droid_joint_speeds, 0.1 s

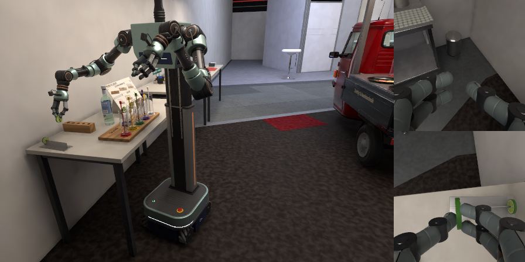R joints -6 56 102 56 -65 89, 494 -457 1006, 41 8 -91, 19 -98 0, 2, tips 0 -10 145, 12 8 147, -12 9 146. L joints 31 23 126 33 -102 98, 583 259 1297, 75 -18 -64, -23 -97 0, 16, tips 0 17 145, 12 -16 147, -12 -16 147. Torso joints 867. Base. Camera 1286 885 1430, -82 -44 -38, -46 89 -2

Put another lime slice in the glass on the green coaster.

[-0.14, 0.05, 0.75, -0.20, -0.29, 0.61, 1.00, 0.000, 0.000, 0.000, 0.000, 0.000, 0.000, 0.000, 0.000, 0.000, 0.00, 0.00, 0.00, 0.00, 0.00, 0.00, 0.88, 0.000, 0.000, 0.000, 0.000, 0.000, 0.000, 0.000, 0.000, 0.000, 0.000, 0.000, 0.000, 0.00]
